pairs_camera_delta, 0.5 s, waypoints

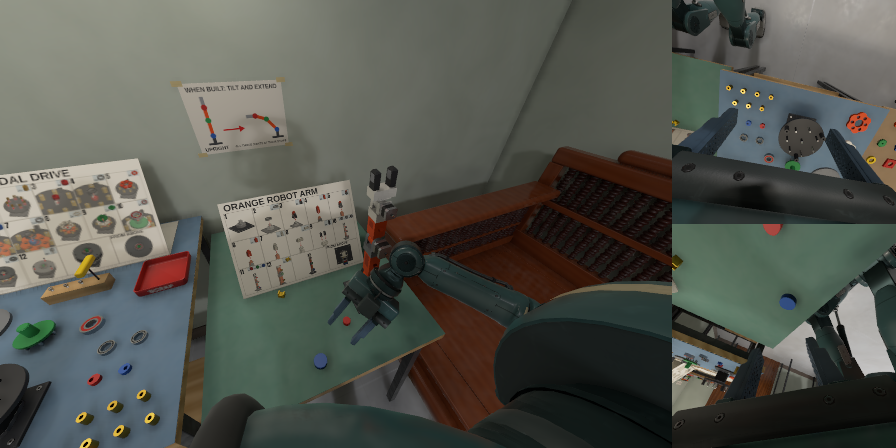R 18 229 492, -57 78 26, 78 62 -14, 53. L -456 195 146, 0 79 62, -93 23 -30, 110. Base. Head -22 38. Camera 622, 0 -79 -62

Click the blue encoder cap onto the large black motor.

R: position x=-58 y=+92 z=+48 rotation rx=-4.0 ry=+27.2 rz=-12.2 | L: position x=+0 y=+0 z=+0 rotation rx=+0.0 ry=+0.0 rz=+0.0 | head pan=+0.1 tilt=+0.0
